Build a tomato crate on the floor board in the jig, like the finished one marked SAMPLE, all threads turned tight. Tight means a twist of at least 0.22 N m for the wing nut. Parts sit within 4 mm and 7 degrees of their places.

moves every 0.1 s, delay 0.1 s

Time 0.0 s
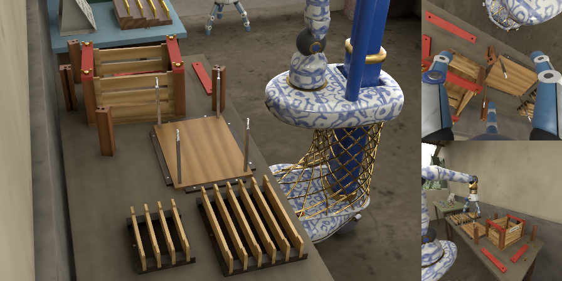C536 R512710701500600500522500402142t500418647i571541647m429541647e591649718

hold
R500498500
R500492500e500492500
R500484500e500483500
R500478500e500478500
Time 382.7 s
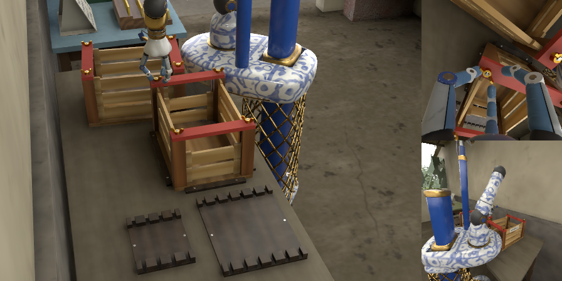C536 R456738661500600500598500520042t500471647i525514647m475514647e473634729

R501500497500500501500t500500499
Rt500501500
Rt500501500
Rt500502500i497498500m503498500
R499499501t500505500i495497500m505497500
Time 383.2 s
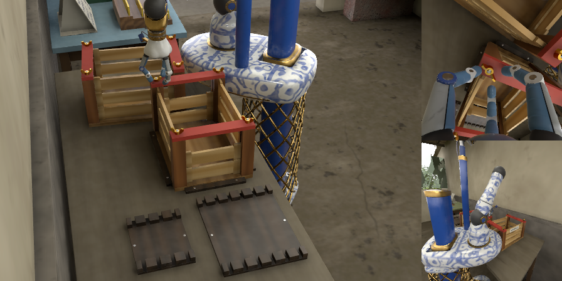C536 R456738660500600500598500520042t500471647i525514647m475514647e473634728

R498499500t500505500m505497500
R497500500t500505500i495497500m505497500
R498500500t500501499i499499499m502499499
R498500500t500507497i492495496m509495496
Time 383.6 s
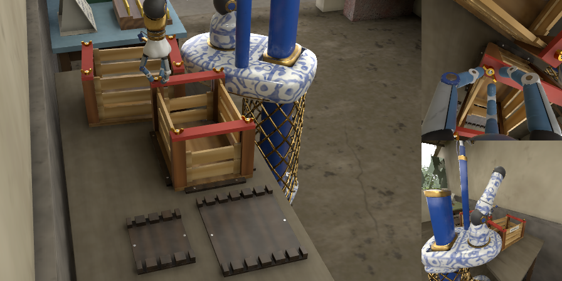C536 R455738660500600500598500520031t500476647i520511647m480511647e472634728

Rt500502500i499499500m501500500
R499500500t500503499i495497498m505497498
Rt500508497i488494495m512494494
Rt500500501i502501501m498501501
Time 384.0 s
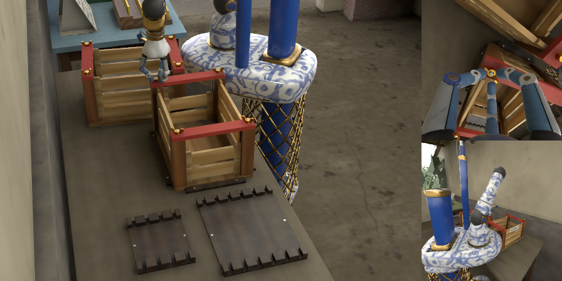C536 R455738660500600500598500520021t500480645i516509645m484509645e472635728

Rt500500501i500500501m500500501
R500500499500502500500t500495503i508504504m492505504
R499500499500515500500i505503502m495503502
R498500499500530500500t500498501i505503502
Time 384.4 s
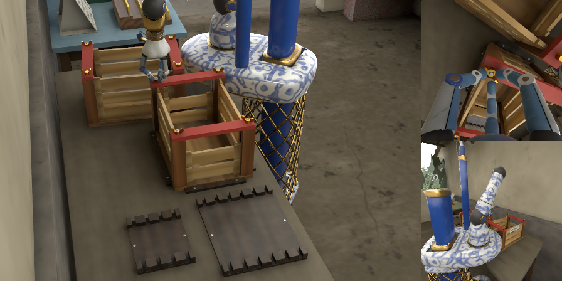C536 R455738660500600500598500519018t500481646i514508645m487508645e472635728

R498499499500536500500i501501500
R497499499500537500500
R497500499500537500500
R497500500500537500500
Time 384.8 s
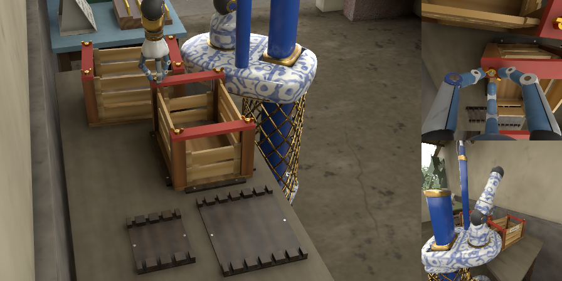C536 R454738659500600500595500470025t500479647i518511647m483510646e475633726

R497499501499537500500
R497499502499537500500i499499500
R497500502500537500500
R497500502500537500500
